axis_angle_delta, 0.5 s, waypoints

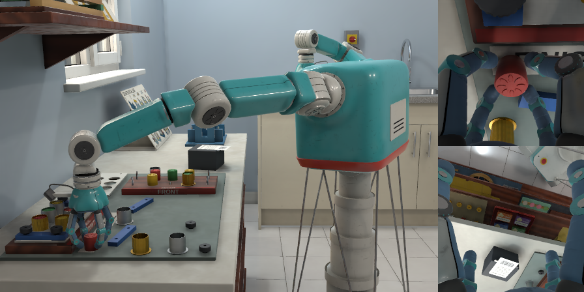R 281 -265 257, 0 0 -100, 0 100 0, 126, tips 0 -73 123, 72 0 123, 0 72 123, -72 0 123. L 360 775 31, 0 0 -100, 96 -27 0, 40, tips 0 27 123, 27 0 123, 0 -27 123, -26 0 123. Base. Camera -459 1517 457, 53 -83 -20, -85 -53 -2

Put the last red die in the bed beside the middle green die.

right position: 0.0 -0.1 0.0
left position: 0.0 0.0 0.0; rotation: 0.53 0.65 -0.54 0.4; gripper: 2.1; thumb: 0.0 -1.0 -0.3; index: -1.4 0.0 -0.4; middle: 0.0 1.5 -0.4; ring: 1.4 0.0 -0.4
base: 0.0 0.0 0.0
